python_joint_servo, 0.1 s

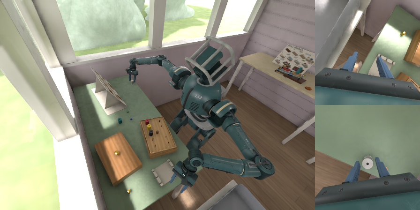R joints 103 101 -117 59 -72 75 -82, 247 -720 43, 17 13 -98, 61 -80 0, 45. L joints 88 75 -84 115 -108 81 58, 468 370 159, 37 11 -92, 30 -95 1, 56. Torso joints 378. Base. Camera 723 483 949, -41 -58 -70, -86 51 8
right.servo_j([1.790, 1.770, -2.034, 1.035, -1.263, 1.304, -1.439])
right.gripper.move(0.045)
left.servo_j([1.529, 1.314, -1.464, 2.008, -1.882, 1.413, 1.019])
left.gripper.move(0.056)
torso.move(0.378)
base.move(0.000, 0.000, 0.000)

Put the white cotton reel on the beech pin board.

right.servo_j([1.780, 1.759, -2.075, 1.026, -1.227, 1.265, -1.455])
